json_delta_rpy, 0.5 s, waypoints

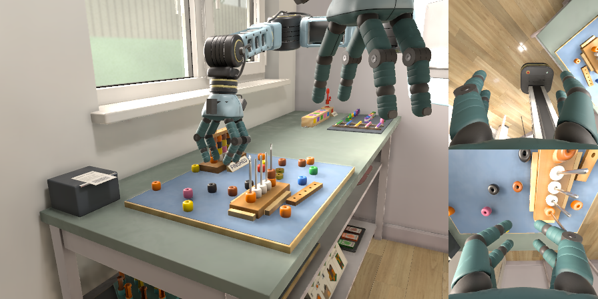R 533 -171 131, 10 11 -99, -70 71 1, 33, tips 19 -25 131, 19 25 131, -19 25 131, -19 -25 131. L 446 185 289, 0 0 -100, 0 -100 0, 112, tips 19 66 131, 19 -66 131, -19 -66 131, -19 66 131. Base. Camera 684 526 337, -21 -94 -26, -97 23 -4

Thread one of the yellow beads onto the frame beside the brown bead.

{"right": {"position": {"x": 90.6, "y": 14.1, "z": -67.4}, "rotation": {"roll": 4.9, "pitch": -6.0, "yaw": -0.6}, "thumb": {"thumb_x": 0.0, "thumb_y": 0.3, "thumb_z": -0.1}, "index": {"index_x": 0.0, "index_y": 0.1, "index_z": -0.1}, "middle": {"middle_x": 0.0, "middle_y": -0.3, "middle_z": 0.2}, "ring": {"ring_x": 0.0, "ring_y": -0.3, "ring_z": 0.1}}, "left": {"position": {"x": -0.1, "y": 0.1, "z": 0.0}}}
